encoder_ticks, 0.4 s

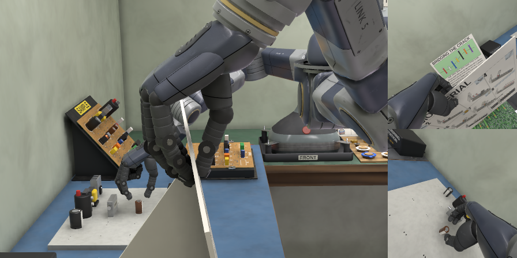R joints 26 88 -107 88 58 -42 51, 560 -21 64, 5 3 -100, 87 49 5, 30, tips 15 24 124, 24 69 125, 6 69 125, -10 40 66, -22 39 60. L joints 104 102 -40 34 85 -110 -46, 170 716 377, -3 -10 -99, -97 -24 5, 0, tips 15 -39 123, 21 -52 125, 3 -50 124, -12 -49 122, -28 -50 109. Torso joints 534. Base. Camera 7 1209 531, 30 -93 -22, -95 -30 -3
2348,3054,832,3050,2703,1568,2624,30,15,24,124,24,69,125,6,69,125,-10,40,66,-22,39,60,3230,3208,1598,2432,3017,796,1529,0,15,-39,123,21,-52,125,3,-50,124,-12,-49,122,-28,-50,109,534,0,0,2048

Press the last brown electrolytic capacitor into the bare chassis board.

2347,3038,826,3047,2682,1572,2632,29,15,24,124,24,69,125,6,69,125,-10,40,66,-21,39,60,3230,3209,1599,2432,3017,796,1530,0,17,-72,105,19,-27,110,5,-41,118,-12,-45,119,-28,-50,109,534,0,0,2048
